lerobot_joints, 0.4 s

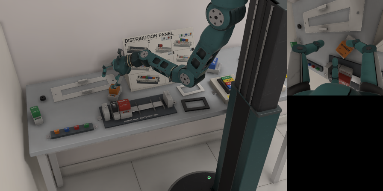R joints 61 14 75 60 -35 115, 426 -423 105, 48 -27 -84, -73 42 -55, 67, tips 0 -42 152, 37 21 152, -36 21 152. Torso joints 834. Base. Camera 640 971 1159, -20 -74 -64, -96 28 -2
{"j1.pos": 60.9, "j2.pos": 14.3, "j3.pos": 75.3, "j4.pos": 60.4, "j5.pos": -34.8, "j6.pos": 114.9, "grip.pos": 46, "thumb_x.pos": 0.0, "thumb_y.pos": -42.2, "thumb_z.pos": 152.2, "index_x.pos": 36.5, "index_y.pos": 21.1, "index_z.pos": 152.1, "middle_x.pos": -36.1, "middle_y.pos": 20.8, "middle_z.pos": 152.0, "t1.pos": 834.4, "forward.pos": 0.0, "left.pos": 0.0, "turn_left.pos": 0.0}

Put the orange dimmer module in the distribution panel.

{"j1.pos": 60.7, "j2.pos": 14.6, "j3.pos": 71.7, "j4.pos": 64.2, "j5.pos": -32.7, "j6.pos": 110.3, "grip.pos": 45, "thumb_x.pos": 0.0, "thumb_y.pos": -42.5, "thumb_z.pos": 152.0, "index_x.pos": 36.7, "index_y.pos": 21.0, "index_z.pos": 152.0, "middle_x.pos": -36.0, "middle_y.pos": 21.1, "middle_z.pos": 151.9, "t1.pos": 834.4, "forward.pos": 0.0, "left.pos": 0.0, "turn_left.pos": 0.0}
